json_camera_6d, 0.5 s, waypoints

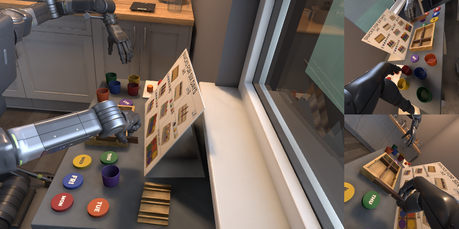R -145 74 842, 8 70 71, 5 -71 70, 3, tips 16 40 124, 22 58 123, 4 58 122, -10 40 66, -21 39 60. L -249 -262 1228, -8 82 57, -68 -46 57, 96, tips 15 12 123, 21 -106 124, 4 -106 125, -13 -107 122, -28 -104 102. Base. Camera 641, 8 -82 -56
{"right": {"position": [-0.145, 0.074, 0.842], "rotation": [-0.996, 0.021, 0.087, 0.046, -0.709, 0.703], "gripper": 0.003, "thumb": [0.016, 0.040, 0.124], "index": [0.022, 0.058, 0.123], "middle": [0.004, 0.058, 0.122], "ring": [-0.010, 0.040, 0.066], "little": [-0.021, 0.039, 0.060]}, "left": {"position": [-0.249, -0.262, 1.228], "rotation": [-0.728, 0.339, -0.596, -0.681, -0.460, 0.570], "gripper": 0.096, "thumb": [0.015, 0.012, 0.123], "index": [0.021, -0.106, 0.124], "middle": [0.004, -0.106, 0.125], "ring": [-0.013, -0.107, 0.122], "little": [-0.028, -0.104, 0.102]}, "base": [0.000, 0.000, 0.000]}

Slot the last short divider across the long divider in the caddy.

{"right": {"position": [-0.188, 0.015, 0.939], "rotation": [-0.996, 0.026, 0.087, 0.035, -0.776, 0.630], "gripper": 0.000, "thumb": [0.016, 0.051, 0.119], "index": [0.021, 0.053, 0.121], "middle": [0.004, 0.053, 0.119], "ring": [-0.010, 0.040, 0.066], "little": [-0.021, 0.039, 0.060]}, "left": {"position": [-0.250, -0.262, 1.228], "rotation": [-0.728, 0.335, -0.598, -0.681, -0.458, 0.571], "gripper": 0.096, "thumb": [0.015, 0.012, 0.123], "index": [0.021, -0.106, 0.124], "middle": [0.004, -0.106, 0.125], "ring": [-0.013, -0.107, 0.122], "little": [-0.028, -0.104, 0.102]}, "base": [0.000, -0.001, 0.001]}
